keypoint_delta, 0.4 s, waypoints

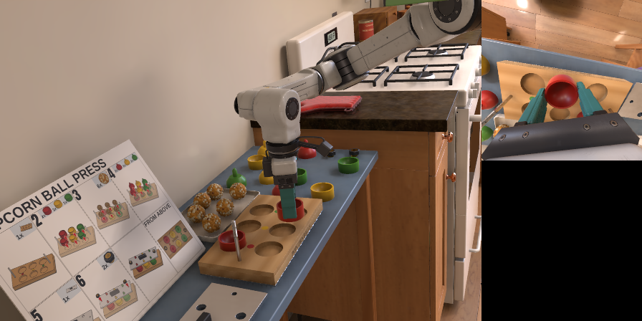R 36 509 1007, 0 100 1, -9 1 -100, 58. Base. Camera 598, -5 36 93, 99 14 0

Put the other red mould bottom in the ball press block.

R448511431489501491511500510 B500500500
